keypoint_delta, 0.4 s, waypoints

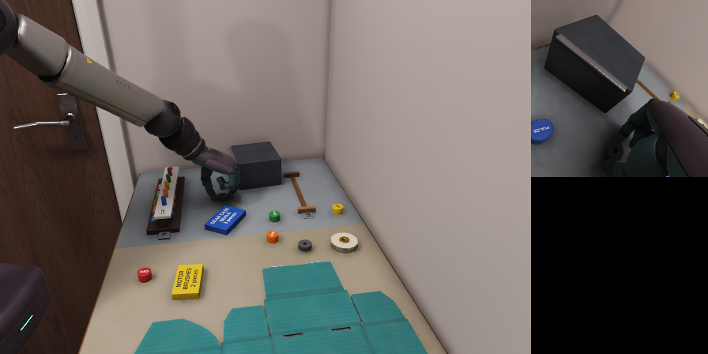R -115 468 838, 0 100 0, 97 0 25, 13, tips 15 26 124, 15 63 126, 6 44 74, -10 40 66, -21 39 60. Base. Camera 483, -1 45 89, 100 3 0

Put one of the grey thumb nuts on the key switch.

R500495499513499504488500498t501514497i502488496m500500495r500500495l501500495 B500500500
